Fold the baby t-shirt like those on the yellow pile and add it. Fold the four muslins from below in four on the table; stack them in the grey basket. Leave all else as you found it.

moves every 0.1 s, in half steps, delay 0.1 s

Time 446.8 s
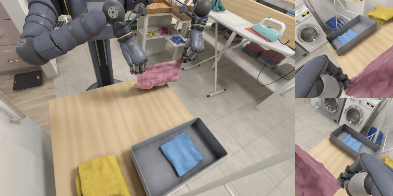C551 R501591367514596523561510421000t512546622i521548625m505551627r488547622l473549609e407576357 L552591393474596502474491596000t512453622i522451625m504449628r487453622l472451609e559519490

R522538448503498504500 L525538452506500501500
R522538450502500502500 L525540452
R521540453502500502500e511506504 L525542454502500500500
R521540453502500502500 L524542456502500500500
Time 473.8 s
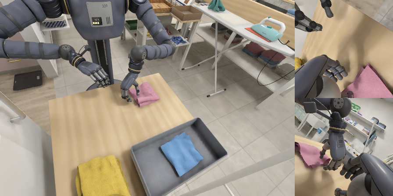C551 R457624373549582472572443460030t515524624i521569625m504569625r488570622l472572609e340582372 L495637367542588477584472546035t515478625i521428626m504429626r488429622l472426609e543609445

R495498497 L493498497497500507500
L493486495500500510500
L493474497503500514500
R500500500 L502458500504498518500
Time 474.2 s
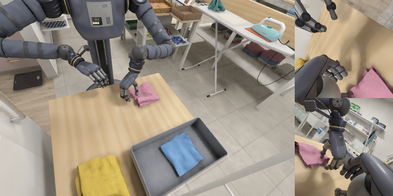C551 R456624373549582472572443460030t515524624i521569625m504569625r488570622l472572609e339581372 L493635366536590476586478546035t515478625i521428626m504429626r488429622l472426609e543609445

L515452505504498520500
R500500500 L536452515504500522500
L552460524502502520500
L559474527501502516500
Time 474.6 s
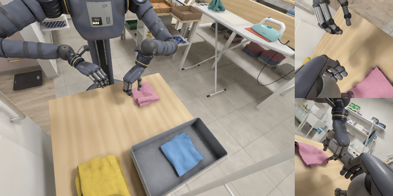C551 R456624372549582472572443460030t515524624i521569625m504569625r488570622l472572609e339581372 L497625368523595479588490546035t515478625i521428626m504429626r488428622l472426609e547607447

L557486527501500514500
L557492527501500514500
L559494527500502512500
L561496528500502512500
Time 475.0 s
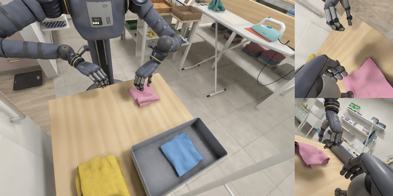C551 R456624372549582472572443460030t515524624i521569625m504569625r488570622l472572609e339581372 L509622374512597478589499546035t515478625i521428626m504429626r488428622l472426609e554605458

L561496530500500512500
L550498524500500510500
L536498515
L518500509500502502500
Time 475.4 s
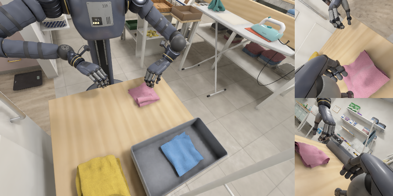C551 R457624373549582472572443460030t515524624i521569625m504569625r488570622l472572609e339581372 L520622380504597478589507545035t515478625i521428626m504429626r488428622l472426609e558604468

hold
hold
hold
Rt504502500i500504501m500501500
Rt529516497i501523500m500513504r499505501
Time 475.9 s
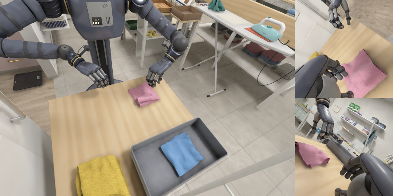C551 R456624372549582472572443460030t515524624i521569625m504569625r488570622l472572609e339581372 L522622380503598478589507544035t515478625i521428626m504429626r488428622l472426609e559604470

Rt548535485i504551490m500542502r499517502l497510500
Rt545552468i505560477m500560492r497548495l492528494
Rt518558457i504543478m501565474r496559483l490538486
Rt493548462i502520485r497547479l492534482
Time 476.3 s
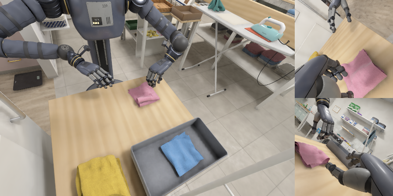C551 R456624372549582472572443460043t569567603i525627611m504622624r485605622l467592606e339581372 L522622380503598478589507544035t515478625i521428626m504429626r488428622l472426609e559604470

Rt488527478i501508492l495522483
Rt494509493i501506493m500506494r499510491l498511490
Rt494503500r499507493l499505494
R507502503500502500500 L502500502t500504500i500497500m500496500r500496500l500496500
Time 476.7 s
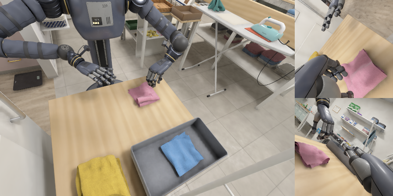C551 R456624372549582472572443460030t560603574i527642598m505653603r483641602l460622587e339581372 L522622380503598478589507544035t515478625i521428626m504429626r488428622l472426609e559604470

R520504508500504502500 L507500505498498502500
R537508513500506502500t501500500 L515500511495498505500
R553512518500508502500t501499500e578534463 L520502518491500508500
R561514520502508502500e593538465 L527502521489500508500
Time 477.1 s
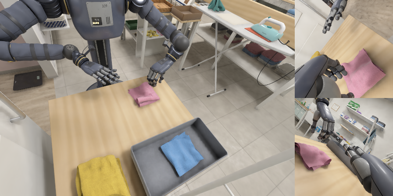C551 R462626374548583471571444457030t557604574i527643597m505654602r482645598l460623585e345585369 L524622382501597476589510545042t515481625i521425626m504425626r488425622l472423609e559604473

R563516520502510502500t499500500e596542472 L529502523489498508500
R561518518501510504500t498501500e594542481 L531502522489498508500
R560518514501510504500t498501500e589538488 L533500522489500506500
R557518511500510502500e583534495 L537502523491500506500
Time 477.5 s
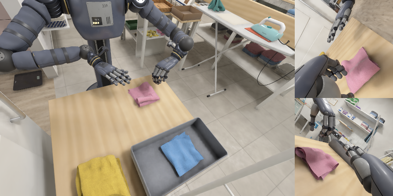C551 R475629378544584469569446451030t557603574i527643597m505654602r482645598l460623585e365593363 L530622386496595468588519544042t515482625i521425626m504425626r488425622l472423609e560604483

R557520511500510502500e577532498 L539502523491500508500
R557522509500510502500 L540502524490498510500
R557522507503510504500 L544504524486496511500
R558522502503512505500 L548506525482496514500
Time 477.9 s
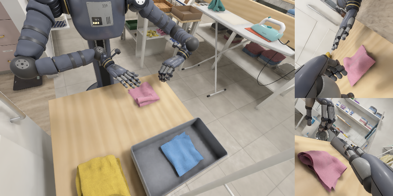C551 R487634380540585467566448446030t556604574i527643597m505654602r482645598l460623585e383601363 L538622391490591461586528543042t515482625i521425626m504425626r488425622l472423609e560603492

R559522498501512506500e576518513 L551510528479496519500
R558524496501512506500e573514516 L555514529479496519500
R556526495501514506500e567516519 L557516531479496519500
R546530495501512504500e556518523 L557518529479494519500
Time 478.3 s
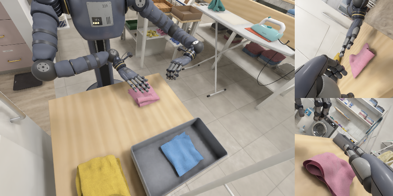C551 R500639380533588465563452439030t556604574i527643597m505654602r482645598l460623585e399605366 L549624396480582447580545540042t515482625i521425626m504425626r488425622l472423609e558606502

R532536497501510504500e539518521 L555522529480494521500
R522542498e524518519 L553526528480494521500
R516550499500502500500e514518518 L553532528479494519500
R508554498 L548538525481492518500
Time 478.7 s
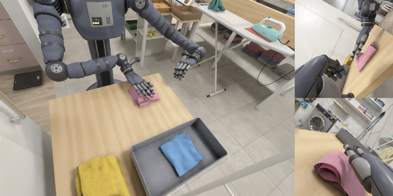C551 R506648379528589463560454435030t556604574i527643597m505654602r482645598l460623585e408609371 L561629402472569433570562535042t515482625i521425626m504425626r488425622l472423609e552612506

R504552501500500500500 L539546521484494520500
R502540502 L525546513487496517500
R500528500 L516538507490496512500
R498516498 L509524502495498507500
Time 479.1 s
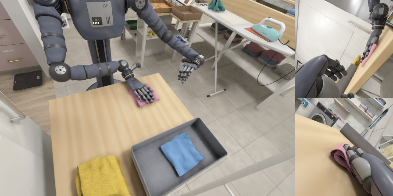C551 R508657379528589463560454435030t556604574i527643597m505654602r482645598l460623585e408613374 L568637406466556425559575530042t515482625i521425626m504425626r488425622l472423609e548619502

L502510502
hold
Rt500500501
hold
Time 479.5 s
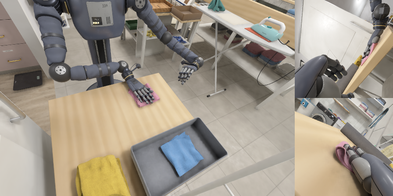C551 R508658379529589464560454434029t556604574i527643597m505654602r482645598l460623585e408614375 L569639407466555424558577529042t515482625i521425626m504425626r488425622l472423609e546620501

R502506502
R509506504
R518504509e522498506
R527504513
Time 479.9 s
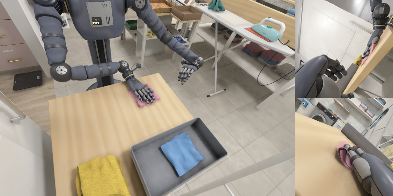C551 R509658380529589464560454434029t555604574i527643597m505654602r482645598l460623585e409614375 L569639407466555424558576529042t515482625i521425626m504425626r488425622l472423609e547620501

R534504515
R534504517t502499500
R534504517
R534504517
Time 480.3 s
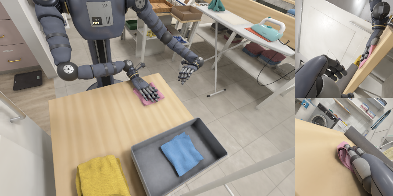C551 R516658383529589464560454434029t555604574i527643597m505654602r482645598l460623585e415614378 L569639407466555424558576529042t515482625i521425626m504425626r488425622l472423609e547620501

R534504517e536498517
R534504517e533502522
R529504514e524512528
R523504512e515516525
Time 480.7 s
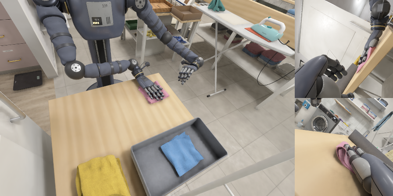C551 R523658387529589464560454434029t555604574i527643597m505654602r482645598l460623585e422615382 L569639407466555424558576529042t515482625i521425626m504425626r488425622l472423609e547620501

R514504507e510512518
hold
hold
hold
R507504503
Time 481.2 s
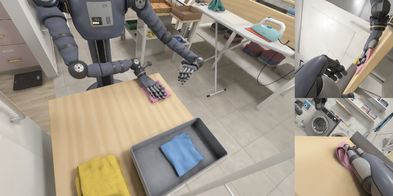C551 R525658388529589464560454434029t556604574i527643597m505654602r482645598l460623585e424617386 L569639407466555424558576529042t515482625i521425626m504425626r488425622l472423609e547620501

R516504507e508512521
R525504513e515520532
R530504516e523512532
R532504516
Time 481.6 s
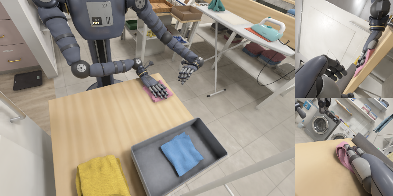C551 R529658390529589464560454434029t556604574i527643597m505654602r482645598l460623585e426619389 L569639406466555424558576529042t515482625i521425626m504425626r488425622l472423609e547620501

R531504514
R532504516t501499501
R532504516
R525504513e528488515
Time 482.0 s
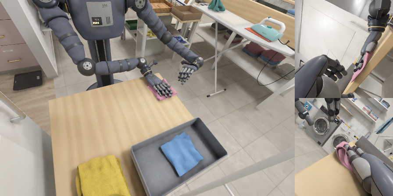C551 R535658393529589464560454434029t556604574i527643597m505654602r482645598l460623585e432619394 L569639407466555424558576529042t515482625i521425626m504425626r488425622l472423609e547620501

R518504509e524486505
R509504504e513490501
Rt501500500
hold
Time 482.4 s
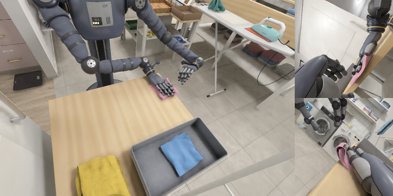C551 R539658395529589464560454434030t556604575i527643597m505654602r482645598l460623585e436617396 L569639406466555424558576529042t515482625i521425626m504425626r488425622l472423609e547620501

hold
R498482500500500502500 L502504498
R494458501t501499500 L501506496
R487442499502500502500t501500500 L497508496
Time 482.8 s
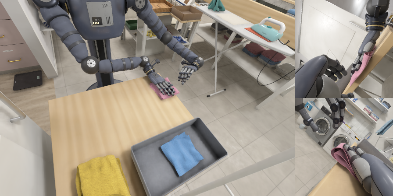C551 R539657395528589464560454434030t556604575i527643597m505654602r482645598l460623585e436616396 L569640406466555424558576529042t515482625i521425626m504425626r488425622l472423609e547620500

R476438495505500503500t499500500 L495508497
R456444487505498503500t499501500e468488455 L493508497
R436454478506496501500e448492445 L491508496
R420464468506496501500e428496439 L487508495
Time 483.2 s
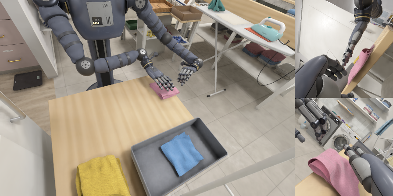C551 R532643393527590467561457434030t556604575i527643597m505654602r482645598l460623585e433614389 L568642406466555424558576529042t515482625i521425626m504425626r488425622l472423609e546621500

R406470462506496501500e415498442 L485508495
R402472461506496501500e407494446 L485506495
R402474461506496501500e404490450 L487504495
R409476464507496503500e406488458 L487504495
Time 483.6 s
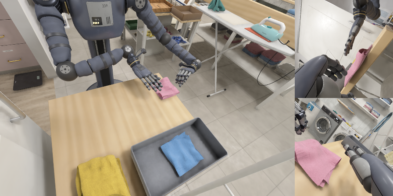C551 R512637386528592472564460434030t556604575i527643597m505654602r482645598l460623585e415613377 L565643404466555424558576529042t515482625i521425626m504425626r488425622l472423609e545622500

R414476467509496502500e409484464 L486504493
R416476468509496502500e408478470 L484502493
R414478469508496500500e403476475 L484500493
R414478469508496500500e400472482 L484500491
